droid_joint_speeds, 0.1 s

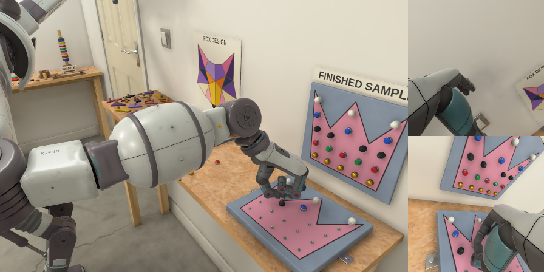R joints 28 75 2 95 51 -64 43, 661 -723 877, -1 0 -100, 83 -56 0, 0, tips 24 49 132, 28 64 134, 9 54 80. L joints 149 46 -72 133 73 -102 80, 562 92 1344, 36 4 -93, -93 1 -36, 119, tips 22 14 152, 30 -130 154, 6 -130 154. Torso joints 410. Base. Camera 249 -1147 1346, 39 80 -46, 89 -45 -3

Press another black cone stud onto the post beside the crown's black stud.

[0.18, -0.04, -0.21, 0.36, -0.11, -0.22, 0.19, 0.98, -0.009, -0.061, 0.013, -0.011, 0.061, 0.004, 0.000, 0.000, 0.000, -0.01, -0.03, -0.02, -0.03, -0.02, 0.01, 0.00, 0.00, 0.000, 0.000, 0.000, 0.000, 0.000, 0.000, 0.000, 0.000, 0.000, 0.001, 0.000, 0.000, 0.00]
